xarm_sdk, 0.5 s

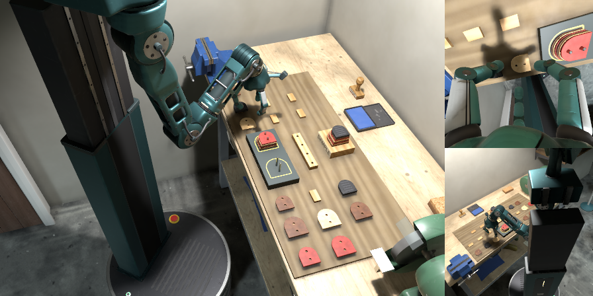R 220 335 953, 1 -1 -100, -8 -100 1, 62, tips 0 -39 153, 34 19 152, -34 20 152. Base. Camera 550 -613 1870, -28 60 -75, 91 41 -1
arm.set_servo_cartesian([219.7, 334.5, 952.6, 179.7, -0.3, -4.4])
arm.set_gripper_position(355)
arm.move_thumb(0.0, -39.3, 152.5)
arm.move_index(33.7, 19.5, 152.4)
arm.move_middle(-33.9, 19.6, 152.4)
base.move(0.0, 0.0, 0.0)

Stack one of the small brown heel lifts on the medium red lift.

arm.set_servo_cartesian([127.5, 426.9, 948.4, 180.0, -0.1, 7.5])
arm.set_gripper_position(356)
arm.move_thumb(0.0, -39.4, 152.5)
arm.move_index(33.7, 19.7, 152.3)
arm.move_middle(-33.9, 19.9, 152.3)
base.move(-0.1, 0.0, 0.0)
